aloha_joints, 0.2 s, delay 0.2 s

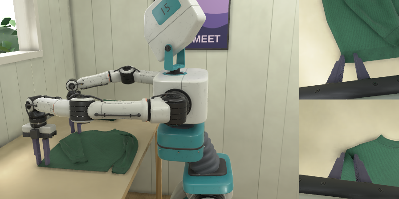R joints 96 15 -114 40 -69 81 -64, 636 -208 821, 0 0 -100, -100 6 0, 29. L joints 92 14 -99 47 98 -85 -58, 620 158 819, 0 0 -100, -100 -1 0, 28. Torso joints 270. Base. Camera -57 1191 1379, 19 -95 -25, -98 -19 -2
[1.605, 0.249, -1.736, 0.812, 1.702, -1.483, -1.011, 0.22, 1.682, 0.259, -1.990, 0.699, -1.200, 1.407, -1.122, 0.22, 0.270, 0.000, 0.000, 0.000]

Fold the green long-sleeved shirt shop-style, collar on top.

[1.584, 0.233, -1.735, 0.780, 1.695, -1.471, -1.027, 0.22, 1.654, 0.248, -1.991, 0.674, -1.204, 1.391, -1.133, 0.22, 0.270, 0.000, 0.000, 0.000]
